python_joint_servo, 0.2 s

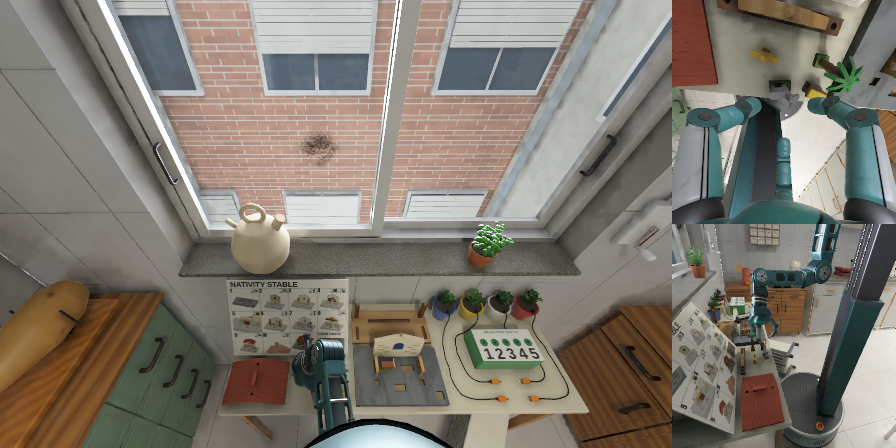R joints -34 -5 97 29 -80 118, 283 179 125, -5 -17 -98, 10 -98 16, 63, tips 0 -40 153, 35 20 152, -34 20 153. Torso joints 839. Base. Head 25 43. Camera 105 35 999, 66 31 -68, 42 -91 0
arm.servo_j([-0.592, -0.090, 1.692, 0.501, -1.401, 2.052])
arm.gripper.move(0.063)
arm.move_thumb(0.000, -0.040, 0.153)
arm.move_index(0.035, 0.020, 0.152)
arm.move_middle(-0.034, 0.020, 0.153)
torso.move(0.839)
base.move(0.000, 0.000, 0.000)
head.move(0.438, 0.751)

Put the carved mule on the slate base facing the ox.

arm.servo_j([-0.595, -0.087, 1.658, 0.504, -1.373, 2.038])
arm.gripper.move(0.057)
arm.move_thumb(0.000, -0.035, 0.153)
arm.move_index(0.031, 0.018, 0.152)
arm.move_middle(-0.029, 0.017, 0.153)
